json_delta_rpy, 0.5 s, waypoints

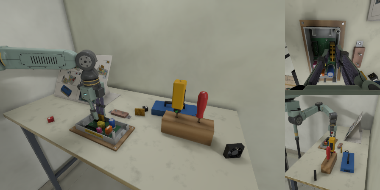R 617 80 855, 1 1 -100, 100 1 1, 20. Base. Camera 274 -333 1182, 80 42 -43, 46 -89 -3

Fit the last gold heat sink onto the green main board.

{"arm": {"position": {"x": 24.6, "y": -23.2, "z": 42.7}, "rotation": {"roll": 0.0, "pitch": 0.4, "yaw": 2.4}, "grip": 0.25}, "base": {"forward": -0.2, "left": 0.1, "turn_left": 0.0}}
